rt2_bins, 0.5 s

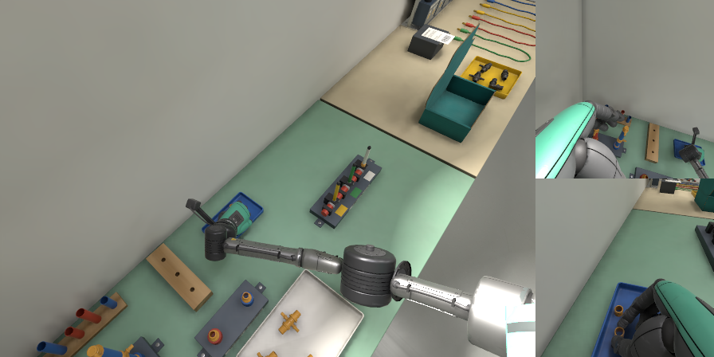R 665 -393 19, 49 -21 -85, -41 -91 -1, 2, tips 15 33 124, 16 57 126, 7 43 69, -10 40 62, -21 39 56. L 543 109 498, -6 -73 -68, -97 -12 22, 96, tips 15 12 123, 21 -106 124, 4 -106 125, -13 -107 122, -28 -104 102. Base. Camera 367 -41 832, 23 -52 -82, -93 -36 -4

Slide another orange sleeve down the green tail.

0 118 120 164 128 128 129 255 128 128 128 128 128 128 128 128 126 128 128 126 127 128 126 128 128 128 128 128 128 0 128 128 128 128 128 128 128 128 128 128 128 128 128 128 128 128 128 128
